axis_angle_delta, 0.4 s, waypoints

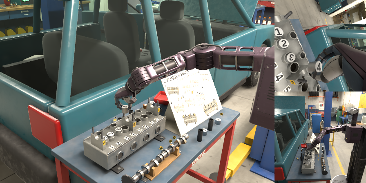R 618 80 1021, 9 -35 -93, 96 26 -1, 23, tips 13 20 104, 20 56 105, 5 55 105, -8 36 47, -18 35 43. Base. Camera -74 832 1559, 58 -70 -41, -76 -65 2

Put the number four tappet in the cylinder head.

position: 0.3 0.4 -6.4; rotation: 0.23 -0.93 0.30 0.5; gripper: 0.8; thumb: 0.1 1.5 -0.4; index: -0.1 -0.8 -0.2; middle: 0.0 -0.8 -0.3; ring: 0.0 0.0 0.0; little: 0.0 0.0 0.0
base: 0.0 0.0 0.0
